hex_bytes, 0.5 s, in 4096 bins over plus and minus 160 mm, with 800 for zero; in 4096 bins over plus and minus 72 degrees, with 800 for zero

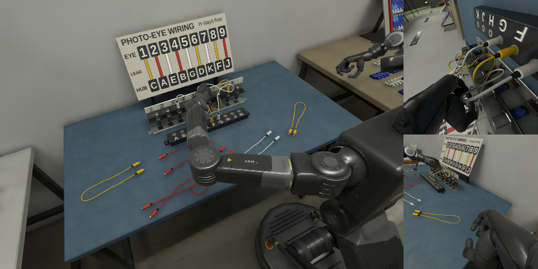R 662 623 902, -29 88 -37, -78 0 62, 9, tips 17 30 107, 18 64 107, 7 44 74, -10 40 66, -21 39 60. L -58 654 863, -48 41 77, -84 1 -54, 1, tips 17 -35 106, 18 -58 108, 6 -45 62, -10 -43 55, -22 -42 51. Base. Camera 785, -4 74 67, 100 6 0

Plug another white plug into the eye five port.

8027F77FE800800800E7680080080080080080080080080080080080080080080086F80D83081D8017BFFFF80F7CF7E680E8287E4800800800802802810800800800800800800
